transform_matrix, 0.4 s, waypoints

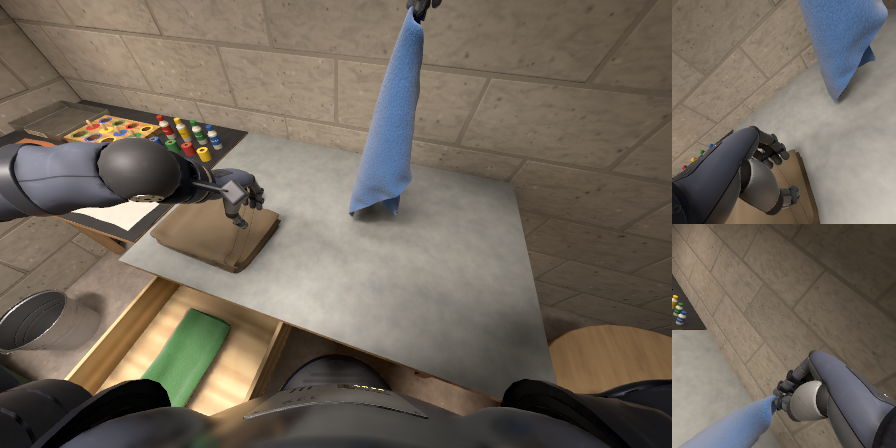R 553 -112 1311, 31 4 -95, 94 15 31, 0, tips 14 41 125, 21 51 126, 2 48 125, -13 47 122, -27 49 110. L 431 182 1002, 1 0 -100, -96 28 -1, 38, tips 15 -21 124, 21 -73 125, 4 -73 125, -13 -74 122, -27 -76 109. Base. Head 0 53. Camera 125 0 1368, 61 0 -80, 0 -100 0
right matrix: -0.158 0.939 0.306 0.553 0.987 0.153 0.040 -0.112 -0.009 0.308 -0.951 1.311; gripper: 0.000; thumb: 0.014 0.041 0.125; index: 0.021 0.051 0.126; middle: 0.002 0.048 0.125; ring: -0.013 0.047 0.122; little: -0.027 0.049 0.110
left matrix: -0.285 -0.959 0.008 0.431 -0.959 0.285 0.001 0.182 -0.003 -0.007 -1.000 1.002; gripper: 0.038; thumb: 0.015 -0.021 0.124; index: 0.021 -0.073 0.125; middle: 0.004 -0.073 0.125; ring: -0.013 -0.074 0.122; little: -0.027 -0.076 0.109
base: 0.000 0.000 0.000
head: 0.000 0.919

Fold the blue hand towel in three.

right matrix: -0.191 0.933 0.305 0.557 0.982 0.182 0.058 -0.094 -0.001 0.310 -0.951 1.311; thumb: 0.020 0.075 0.106; index: 0.019 0.029 0.116; middle: 0.005 0.040 0.120
left matrix: -0.277 -0.961 0.007 0.431 -0.961 0.277 0.001 0.186 -0.003 -0.006 -1.000 1.002; thumb: 0.015 -0.020 0.125; index: 0.021 -0.074 0.126
base: 0.000 0.000 -0.025
head: -0.001 0.919
